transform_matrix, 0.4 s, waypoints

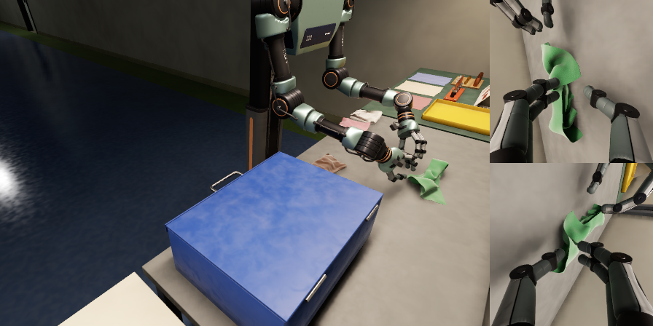R 562 -45 890, 43 69 -57, 18 56 81, 19, tips 0 -19 145, 12 17 146, -12 18 146. L 544 100 879, 50 -55 -67, -62 31 -72, 36, tips 0 27 146, 12 -26 146, -12 -26 146. Base. Camera 698 -1059 1458, -56 63 -54, 75 67 0
right matrix: -0.883 0.178 0.435 0.562 0.454 0.560 0.693 -0.045 -0.120 0.809 -0.575 0.890; gripper: 0.019; thumb: 0.000 -0.019 0.145; index: 0.012 0.017 0.146; middle: -0.012 0.018 0.146
left matrix: -0.607 -0.619 0.498 0.544 -0.772 0.312 -0.554 0.100 0.188 -0.721 -0.668 0.879; gripper: 0.036; thumb: 0.000 0.027 0.146; index: 0.012 -0.026 0.146; middle: -0.012 -0.026 0.146
base: 0.000 0.000 0.000

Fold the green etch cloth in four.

right matrix: -0.883 0.177 0.434 0.570 0.453 0.562 0.692 -0.034 -0.121 0.808 -0.577 0.867; index: 0.012 0.018 0.146
left matrix: -0.607 -0.619 0.498 0.544 -0.772 0.310 -0.555 0.101 0.190 -0.721 -0.666 0.879; gripper: 0.035
